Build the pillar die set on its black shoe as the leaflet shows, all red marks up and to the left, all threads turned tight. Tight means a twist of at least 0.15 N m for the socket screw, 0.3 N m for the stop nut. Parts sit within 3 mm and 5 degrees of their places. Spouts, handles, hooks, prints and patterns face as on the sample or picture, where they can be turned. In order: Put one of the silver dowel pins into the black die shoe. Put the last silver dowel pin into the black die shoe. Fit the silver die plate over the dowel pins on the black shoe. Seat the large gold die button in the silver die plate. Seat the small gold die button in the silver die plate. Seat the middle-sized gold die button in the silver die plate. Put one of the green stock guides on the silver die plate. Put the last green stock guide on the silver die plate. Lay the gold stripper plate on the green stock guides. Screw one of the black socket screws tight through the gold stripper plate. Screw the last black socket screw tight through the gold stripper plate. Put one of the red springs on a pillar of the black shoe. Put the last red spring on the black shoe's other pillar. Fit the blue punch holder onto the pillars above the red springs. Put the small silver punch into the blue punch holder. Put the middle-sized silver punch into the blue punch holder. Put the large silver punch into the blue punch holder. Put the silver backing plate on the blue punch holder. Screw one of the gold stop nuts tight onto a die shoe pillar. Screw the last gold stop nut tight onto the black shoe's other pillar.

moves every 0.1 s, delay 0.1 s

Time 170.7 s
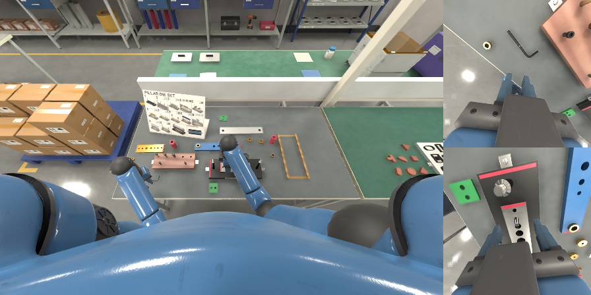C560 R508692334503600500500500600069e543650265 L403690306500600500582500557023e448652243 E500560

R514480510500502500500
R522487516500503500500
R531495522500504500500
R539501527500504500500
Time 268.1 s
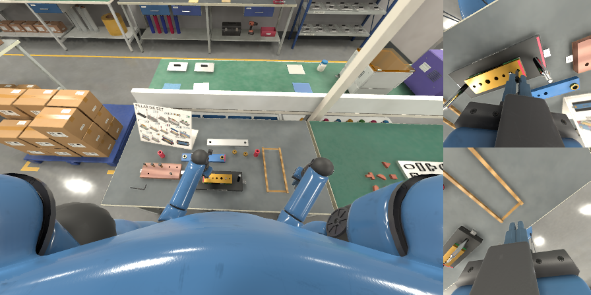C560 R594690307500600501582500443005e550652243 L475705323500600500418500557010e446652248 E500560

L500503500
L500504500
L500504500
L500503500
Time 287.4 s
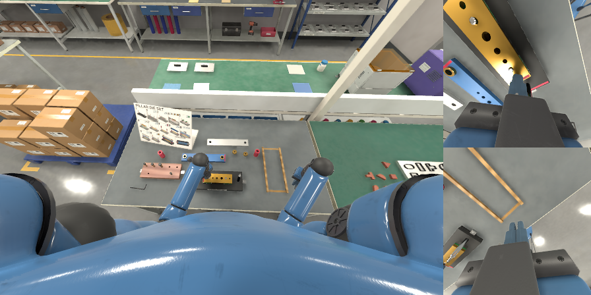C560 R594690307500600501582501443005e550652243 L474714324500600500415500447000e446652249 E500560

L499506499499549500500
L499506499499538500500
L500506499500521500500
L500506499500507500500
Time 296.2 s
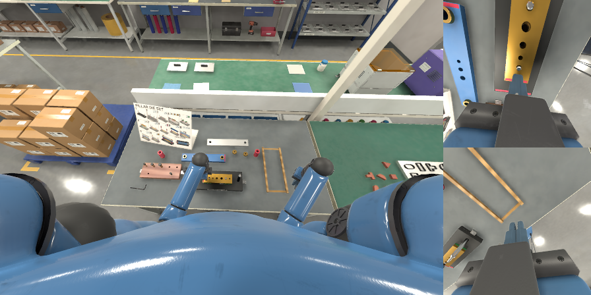C560 R594690307500600501582500443005e550652243 L474713323500600500505500400000e446652248 E500560

L500500500500442500500
L500500500500443500500
L500500500500443500500
L500499500500442500500
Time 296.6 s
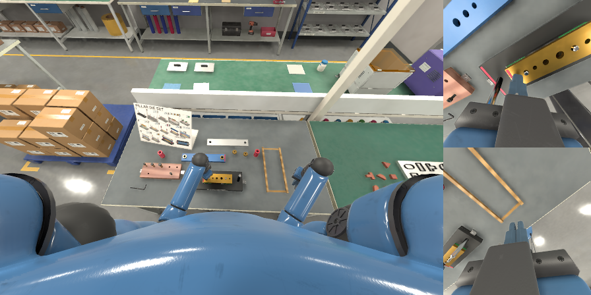C560 R594690307500600501582500443005e550652243 L474713323500600500580500440000e446652248 E500560

L500499500500442500500
L500500500500442500500
L500500500500442500500
L500500500500442500500
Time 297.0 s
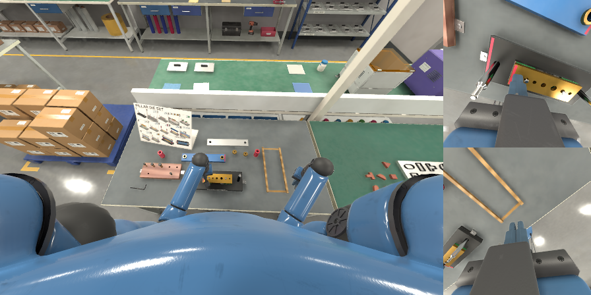C560 R594690307500600501582500443005e550652243 L474713323500600500597500524000e446652248 E500560

L500500500500442500500
L500500500500442500500
L500500500500444500500
L500500500500452500500
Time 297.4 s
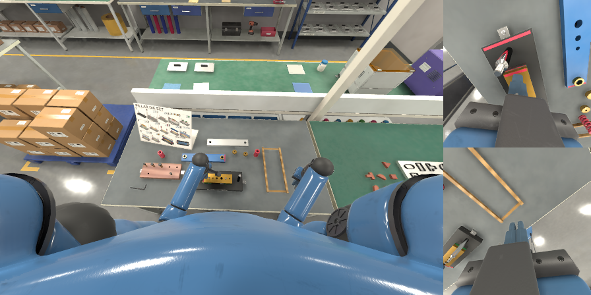C560 R594690307500600501582500443005e550652243 L474713323500600500543500590000e446652248 E500560

L500500500500463500500
L500503499500479500500
L500506499
L500506499
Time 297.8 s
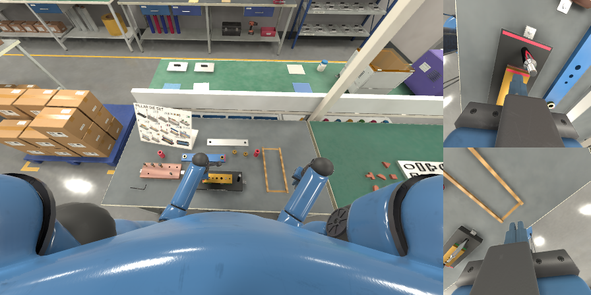C560 R594690307500600501582500443005e550652243 L474714323500600500488500599000e446652249 E500560

L499506500
hold
hold
hold
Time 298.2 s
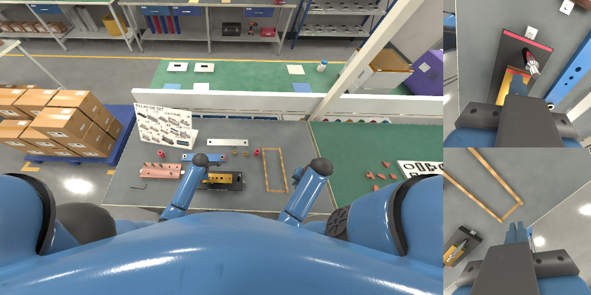C560 R594690307500600501582501443005e550652244 L474714324500600500488500599000e446652249 E500560

L500506500499513500500
L500506500500528500500
L500506500500540500500
L500506500500548500500
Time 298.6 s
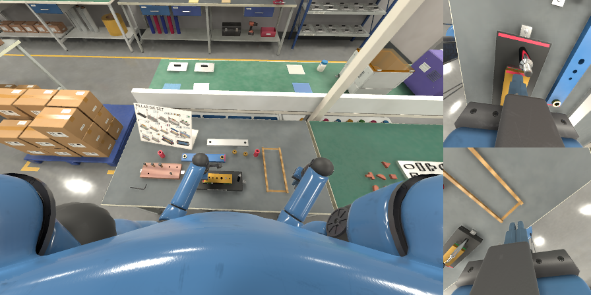C560 R594690307500600501582501443005e550652243 L474714324500600500508500600000e446652249 E500560

L500506500499552500500
L500506499499552500500
L500506499500552500500
L500506499500553500500
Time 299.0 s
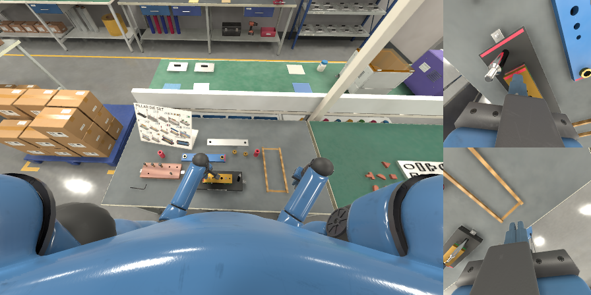C560 R594690307500600501582501443005e550652243 L474714324500600500579500561000e446652249 E500560

L500506499499553500500
L500506499499552500500
L500506499499552500500
L500506499499552500500
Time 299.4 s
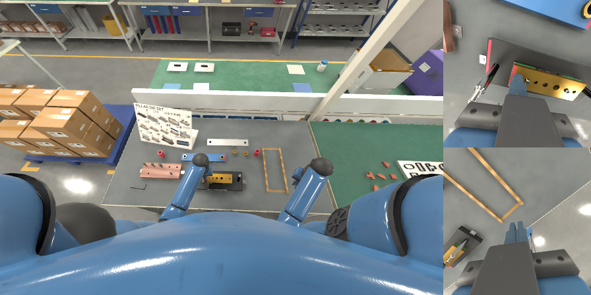C560 R594690307500600501582501443005e550652243 L474714324500600500600500496000e446652249 E500560

L499506499499553500500
L499506499500551500500
L498506498500544500500
L498506498499534500500
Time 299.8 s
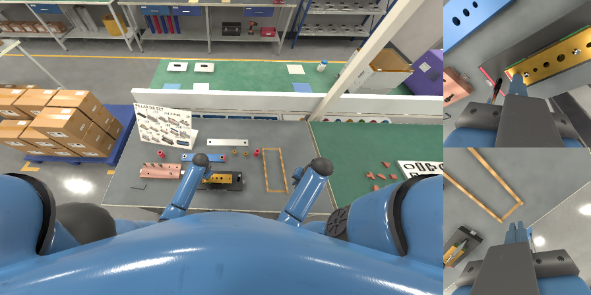C560 R594690307500600501582501443005e550652243 L475714324500600501563500422000e446652249 E500560

L498506499499519500500
L498506500500507500500
hold
hold
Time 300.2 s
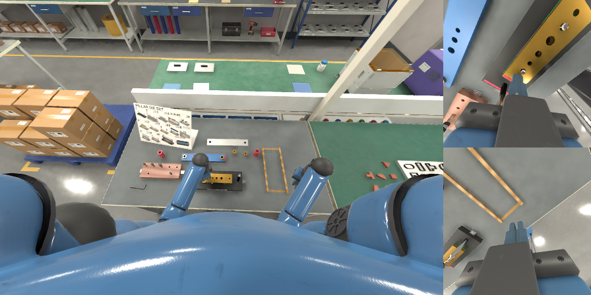C560 R594690307500600501582501443005e550652243 L475714324501600500543500410000e446652249 E500560

L498502500
L498499500
L498497501
L499496500500500501522
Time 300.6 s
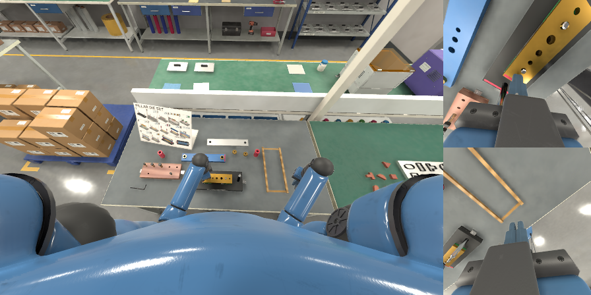C560 R594690307500600501582500443005e550652243 L474714323500600500543500409000e446652248 E500560

hold
L501499499500500500500
hold
hold
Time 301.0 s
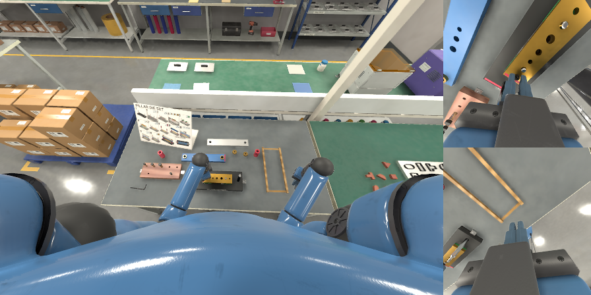C560 R594690307500600501582501443005e550652243 L474713323500600500543500410019e446652249 E500560

hold
hold
L500503500
L500506500
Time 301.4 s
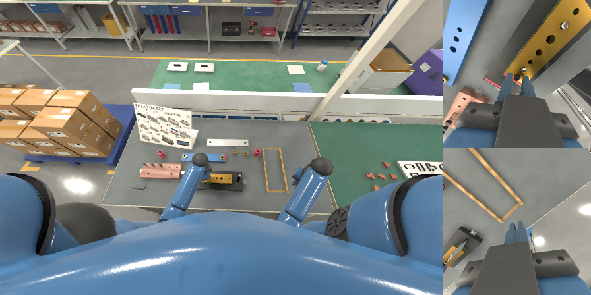C560 R594690307500600501582500443005e550652243 L474714323500600500543500410022e446652248 E500560

L500506500
L500504500
hold
hold
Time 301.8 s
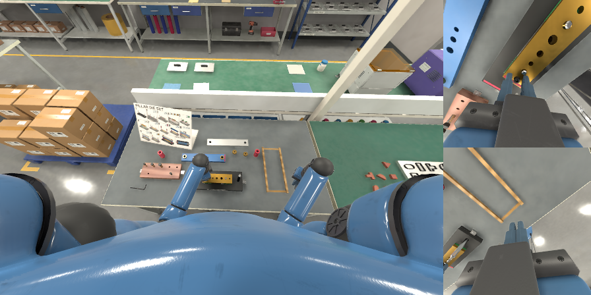C560 R594690307500600501582500443005e550652243 L474716323500600500543500410022e446652249 E500560

L500500500500500500478
hold
hold
hold
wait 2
